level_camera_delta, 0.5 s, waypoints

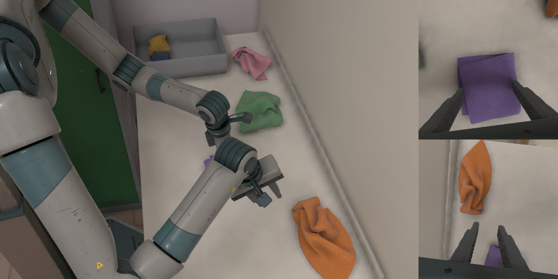R 140 858 596, 36 90 25, -88 42 -22, 40. L 53 975 806, 20 98 6, 19 2 -98, 100. Base. Camera 1029, -1 73 68, 100 1 0

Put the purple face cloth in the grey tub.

R501500500 L506522498500500500497 B500500500
